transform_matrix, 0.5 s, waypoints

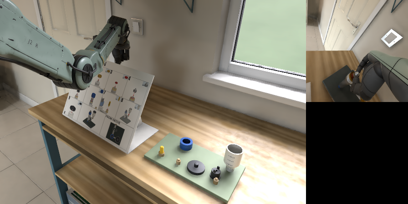R 723 427 172, 3 4 -100, 70 72 5, 6, tips 24 37 128, 24 72 131, 8 54 84, -13 50 75. Camera 85 -442 565, 62 61 -49, 71 -71 2
matrix: -0.717 0.696 0.031 0.723 0.697 0.716 0.044 0.427 0.008 0.053 -0.999 0.172; gripper: 0.006; thumb: 0.024 0.037 0.128; index: 0.024 0.072 0.131; middle: 0.008 0.054 0.084; ring: -0.013 0.050 0.075

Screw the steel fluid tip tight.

matrix: -0.718 0.695 0.041 0.722 0.696 0.716 0.045 0.429 0.002 0.060 -0.998 0.172; thumb: 0.009 0.038 0.128; index: 0.038 0.071 0.131; middle: 0.008 0.054 0.083
